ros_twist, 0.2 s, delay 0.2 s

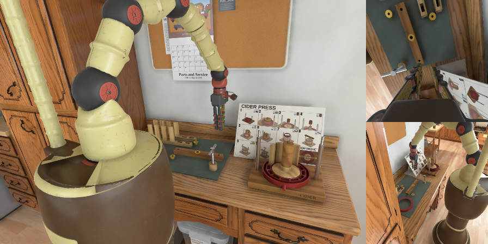R 666 -87 197, -1 0 -100, 99 -11 -1, 28. Base. Camera -343 -541 699, 76 52 -39, 53 -84 -9

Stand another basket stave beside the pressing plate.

twist: {linear: {x: 0.003, y: 0.243, z: -0.014}, angular: {x: -0.04, y: 0.01, z: 0.19}}
gripper: {position: 0.028}
cmd_vel: {linear: {x: 0.000, y: 0.000}, angular: {z: 0.00}}
